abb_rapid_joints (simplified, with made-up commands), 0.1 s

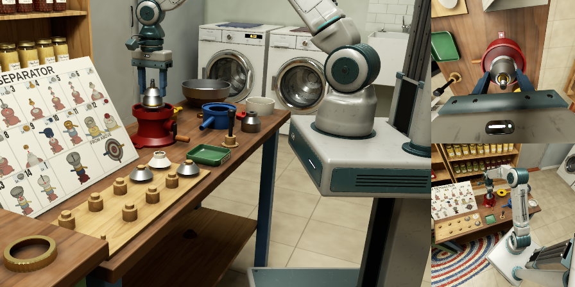R joints 37 38 20 92 -16 54 -73, 554 -213 153, -1 0 -100, 88 -47 -1, 57. Torso joints 438. Base. Camera 452 1053 451, -7 -94 -34, -100 6 3
MoveAbsJ [36.7,38.0,20.3,91.7,-15.6,54.5,-73.0], v10, fine, tool0;
g_MoveTo 57.3;
Set_torso [438.4];
Set_base [0.0,0.0,0.0];

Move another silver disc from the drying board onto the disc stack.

MoveAbsJ [36.5,38.7,20.0,92.3,-15.9,53.1,-72.7], v80, fine, tool0;
g_MoveTo 53.4;
